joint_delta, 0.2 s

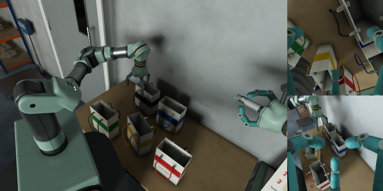R joints 95 39 -54 68 -73 91 -127, 585 -133 1410, 11 95 -29, 80 -26 -54, 40, tips 0 -28 132, 24 14 133, -24 14 132. L joints 89 58 -73 97 -138 134 5, 491 369 1118, 0 0 -100, 96 27 0, 122, tips 0 69 147, 60 -35 147, -59 -34 147. Torso joints 452. Base. Camera 86 -339 1801, 39 62 -68, 87 -48 6

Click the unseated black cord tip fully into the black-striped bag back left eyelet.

R500500500501500500500501t500499500i500500500m500500500 L500501501501500500501499t500500500i500500500m500500500 B501502491
